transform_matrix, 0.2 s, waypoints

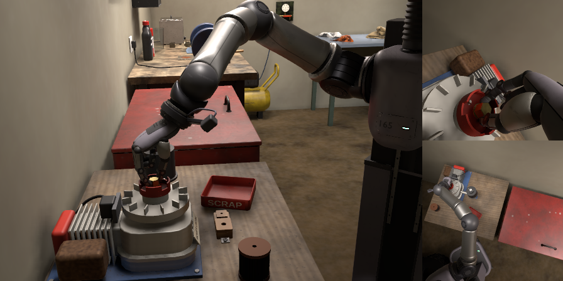R 620 -271 161, 0 0 -100, 83 -56 0, 1, tips 6 30 105, 21 49 105, 6 38 58, -8 35 51. Base. Camera 1072 286 502, -70 -63 -35, -66 75 -3
matrix: 0.563 0.826 -0.002 0.620 0.826 -0.563 -0.003 -0.271 -0.004 0.000 -1.000 0.161; gripper: 0.001; thumb: 0.006 0.030 0.105; index: 0.021 0.049 0.105; middle: 0.006 0.038 0.058; ring: -0.008 0.035 0.051
base: 0.000 0.000 0.000

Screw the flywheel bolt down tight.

matrix: 0.564 0.826 -0.003 0.619 0.826 -0.564 -0.003 -0.271 -0.005 -0.001 -1.000 0.161; gripper: 0.000; thumb: 0.016 0.040 0.101; index: 0.016 0.038 0.100; middle: 0.006 0.038 0.057
